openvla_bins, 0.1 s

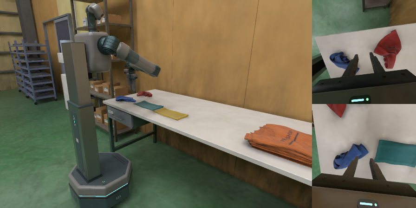R -242 -150 1906, 1 96 29, 69 20 -69, 45. L -291 -233 2092, 1 96 29, 70 -22 68, 45. Base. Camera 1356, -1 -96 -30

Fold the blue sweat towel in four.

128 128 128 128 128 128 90 128 128 128 128 128 128 90 126 133 128
